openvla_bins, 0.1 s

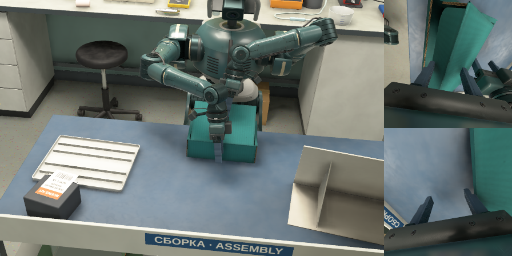R 90 88 1529, 7 94 33, 13 -34 93, 70. L 120 -57 1627, -20 94 27, -4 26 -96, 58. Base. Camera 1013, 3 -82 -57

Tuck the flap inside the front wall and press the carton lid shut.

128 128 128 128 128 128 162 128 131 132 128 128 128 134 128 128 128
